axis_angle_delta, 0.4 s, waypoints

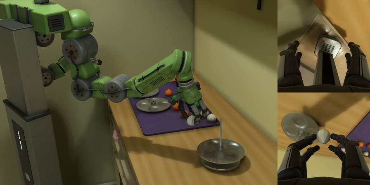R 314 -622 1008, 26 -2 -96, 9 100 1, 35, tips 19 -25 146, 18 25 147, -18 21 145, -18 -20 145. L 344 192 901, 0 0 -100, 31 -95 0, 126, tips 18 74 147, 18 -74 147, -18 -74 147, -18 74 147. Base. Camera -632 -1531 1663, 55 74 -38, 78 -62 -6

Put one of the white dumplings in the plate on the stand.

right position: -1.8 -7.8 -0.8; rotation: -0.04 0.04 -1.00 7.2; gripper: 2.0; thumb: 0.0 0.3 -0.1; index: 0.0 -0.5 -0.1; middle: 0.0 0.1 0.0; ring: 0.0 0.0 0.0
left position: 0.0 0.0 0.0
base: 0.0 0.0 0.0
